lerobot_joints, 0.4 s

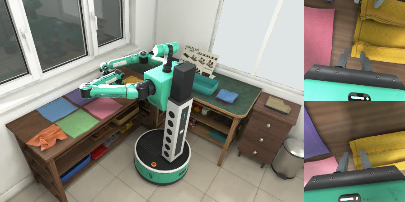R joints 96 -18 -105 51 -68 84 -122, 581 219 809, -14 -2 -99, 13 -99 0, 32. L joints 91 53 -95 132 77 -85 88, 455 206 808, 17 2 -99, 14 -99 1, 33. Torso joints 480. Base. Camera -942 1167 1963, 56 -57 -60, -69 -73 5
{"right_j1.pos": 96.0, "right_j2.pos": -18.0, "right_j3.pos": -105.4, "right_j4.pos": 50.7, "right_j5.pos": -67.8, "right_j6.pos": 84.3, "right_j7.pos": -121.6, "right_grip.pos": 29, "left_j1.pos": 90.6, "left_j2.pos": 53.3, "left_j3.pos": -95.3, "left_j4.pos": 132.0, "left_j5.pos": 77.1, "left_j6.pos": -85.4, "left_j7.pos": 87.7, "left_grip.pos": 30, "t1.pos": 480.2, "forward.pos": 0.0, "left.pos": 0.0, "turn_left.pos": 0.0}

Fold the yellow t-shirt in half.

{"right_j1.pos": 96.2, "right_j2.pos": -17.7, "right_j3.pos": -105.3, "right_j4.pos": 51.4, "right_j5.pos": -67.8, "right_j6.pos": 84.2, "right_j7.pos": -121.3, "right_grip.pos": 29, "left_j1.pos": 90.5, "left_j2.pos": 53.1, "left_j3.pos": -95.3, "left_j4.pos": 131.9, "left_j5.pos": 77.1, "left_j6.pos": -85.4, "left_j7.pos": 87.9, "left_grip.pos": 30, "t1.pos": 480.2, "forward.pos": 0.0, "left.pos": 0.0, "turn_left.pos": 0.0}
